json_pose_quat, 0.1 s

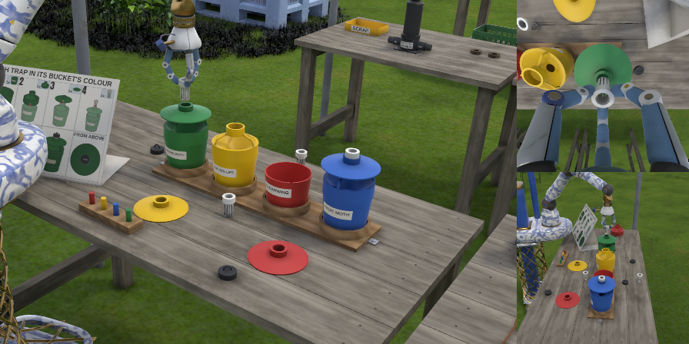R 453 -339 283, 0 -1 -100, 71 70 -1, 27, tips 0 -22 146, 19 10 146, -19 11 146. Base. Camera -1126 -1125 875, 85 30 -44, 35 -93 4
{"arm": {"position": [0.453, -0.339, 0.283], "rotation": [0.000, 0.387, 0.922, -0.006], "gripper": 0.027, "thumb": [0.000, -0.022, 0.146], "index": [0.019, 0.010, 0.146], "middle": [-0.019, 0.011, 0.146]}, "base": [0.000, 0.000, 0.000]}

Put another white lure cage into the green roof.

{"arm": {"position": [0.455, -0.340, 0.278], "gripper": 0.012, "thumb": [0.000, -0.007, 0.139], "index": [0.002, 0.001, 0.138], "middle": [-0.002, 0.000, 0.137]}}
